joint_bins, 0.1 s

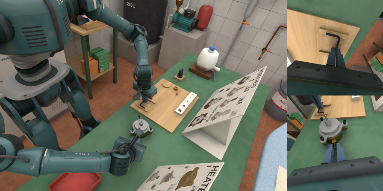R joints 48 23 -67 63 -71 59 -83, 495 -10 18, -11 79 -60, 99 13 0, 11. L joints 49 41 -72 104 -131 99 -41, 420 225 27, 4 26 -97, -99 16 0, 5. Torso joints 455. Base. Camera 640 -383 652, -26 68 -68, 88 46 12

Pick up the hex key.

128 128 128 128 128 128 128 0 130 131 132 135 133 131 131 0 128 128 128 128
